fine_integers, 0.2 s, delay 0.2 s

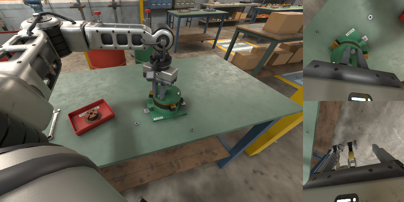R 341 -215 1067, 0 0 -100, 0 -100 0, 110. L 430 229 962, 1 0 -100, 0 100 0, 20. Base. Head 34 43. Camera 109 46 1271, 61 41 -68, 56 -83 0
34148,-21481,106708,-31412,4,11,11000,43029,22906,96166,23,31364,2,2026,0,0,0,5947,7500

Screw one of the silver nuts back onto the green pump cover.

34144,-21480,106708,-31412,4,10,11000,43020,22889,96169,-14151,27998,32,2026,-3,4,-1,5941,7500
